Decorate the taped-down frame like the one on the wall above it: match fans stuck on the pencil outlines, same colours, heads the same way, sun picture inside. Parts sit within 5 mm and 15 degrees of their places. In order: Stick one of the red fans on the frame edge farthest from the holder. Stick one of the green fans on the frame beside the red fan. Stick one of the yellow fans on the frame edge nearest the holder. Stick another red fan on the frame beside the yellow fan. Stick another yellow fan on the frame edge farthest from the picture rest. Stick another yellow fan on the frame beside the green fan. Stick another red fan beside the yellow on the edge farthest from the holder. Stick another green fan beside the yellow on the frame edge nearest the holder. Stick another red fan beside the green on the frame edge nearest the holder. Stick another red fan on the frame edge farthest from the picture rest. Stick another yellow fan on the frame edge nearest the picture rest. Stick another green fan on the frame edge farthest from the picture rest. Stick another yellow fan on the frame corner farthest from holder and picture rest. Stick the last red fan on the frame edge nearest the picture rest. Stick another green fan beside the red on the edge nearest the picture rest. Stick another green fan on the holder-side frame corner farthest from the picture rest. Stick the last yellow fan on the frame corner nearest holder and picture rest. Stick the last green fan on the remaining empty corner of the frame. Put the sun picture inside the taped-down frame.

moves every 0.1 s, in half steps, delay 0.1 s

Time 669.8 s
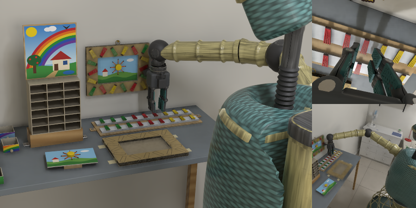C523 R509701736500600499593500538030e616628681

hold
hold
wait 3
R498498498
hold
hold
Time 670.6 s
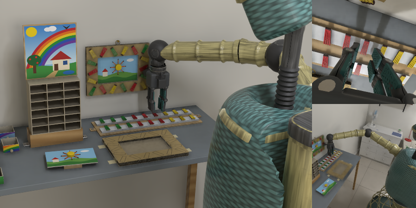C523 R509701735500600500593500538030e616628681

R500498500
hold
R500500496
R501504492500498500500
R501514492
R500524496
R500528498
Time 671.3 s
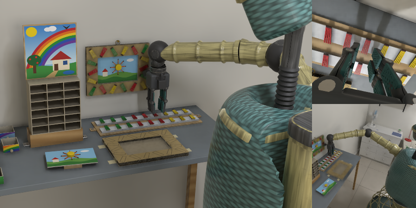C523 R509702734500600500592500539030e617629681

R500524500
R500514500
hold
R500500498
R500500498500500500479
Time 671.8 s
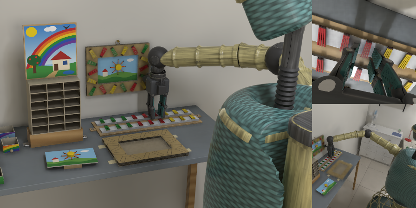C523 R509708734500600500592500539030e616631681

hold
hold
hold
hold
hold
hold
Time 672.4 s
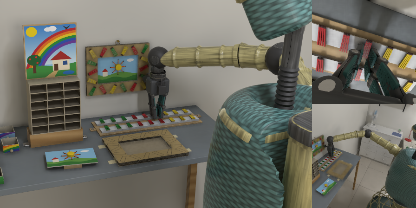C523 R509708734500600500592500539014e616631681

hold
R500476500
R500458496
R503462480500504500500
R507480458500508500500
R511490429500514500500
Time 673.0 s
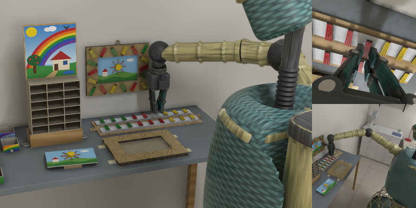C523 R510701731500600500593500537014e618628681

R512492403500518500500
R515494391498520500500e548484497
R515498387498520500500e544488497
R516502385498520498500e534488496
R516500385496522498500e528488496
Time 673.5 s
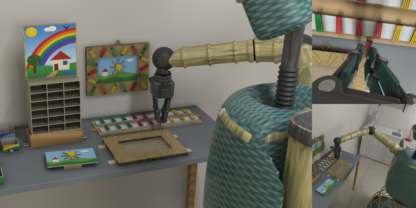C523 R514700704499600501598500520014e630623680

R516498383496522500500
R516500385498520500500
R515500387498520498500
R515500387498522498500
R513506397498520500500e504494498
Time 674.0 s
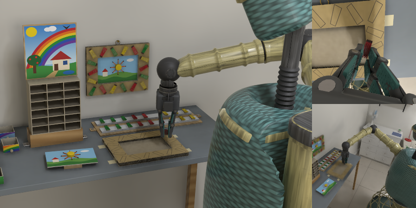C523 R519700673500600501600500500014e637618679

R512510413498518500500
R508516438498514500500
R504516462498508500500
R501510482
hold
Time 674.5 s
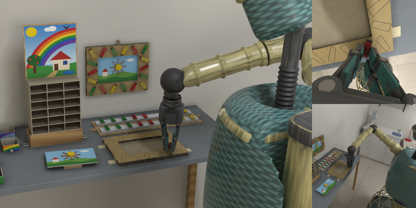C523 R522703655500600500599500487014e637617678

hold
R498512496
R498524494
R498524496
R500516498
